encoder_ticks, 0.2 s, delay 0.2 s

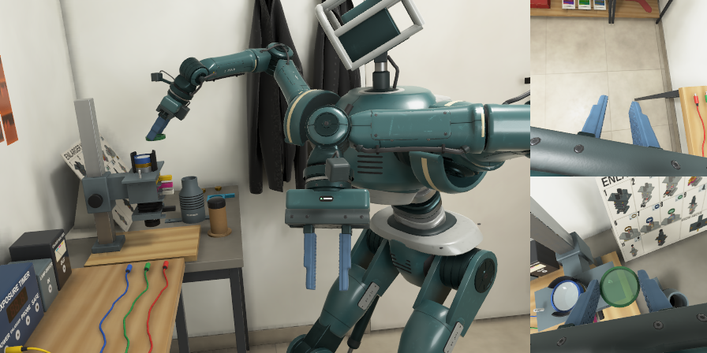R joints 31 126 -24 117 -89 63 -123, 374 -535 310, 48 -40 -78, -63 -77 0, 54. L joints 124 59 -114 108 -102 90 -90, 496 354 239, 36 35 -87, 70 -71 0, 32. Torso joints 262. Base. Camera 884 834 562, -51 -81 -27, -83 55 -7
2405,3481,1780,3381,1033,2766,651,54,3464,2716,750,3280,892,3077,1026,32,262,0,0,2048

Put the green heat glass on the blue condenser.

2201,3454,2003,3369,1037,2752,677,46,3465,2716,750,3281,892,3077,1026,32,262,0,0,2048
